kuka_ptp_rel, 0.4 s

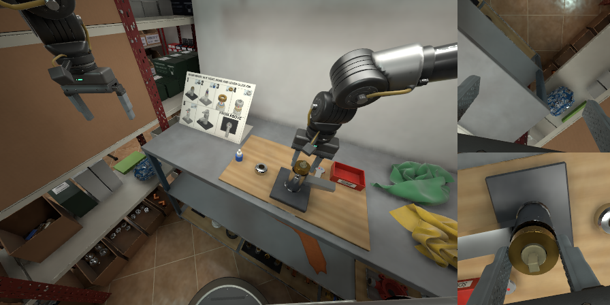R joints 130 34 -126 121 -64 21 -161, 459 -263 155, 0 0 -100, 48 88 0, 48. L joints 139 29 -130 85 -84 42 134, 542 327 309, 0 0 -100, 0 100 0, 110. Torso joints 721. Base. Camera 132 -3 541, 72 -3 -70, -4 -100 0

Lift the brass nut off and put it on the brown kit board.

R: PTP_REL {A1 3.99, A2 -0.51, A3 0.99, A4 -3.01, A5 -2.46, A6 5.72, A7 -1.84}
R: GRIP(36.4)
L: PTP_REL {A1 -0.02, A2 -0.02, A3 -0.03, A4 -0.07, A5 0.00, A6 0.01, A7 -0.05}
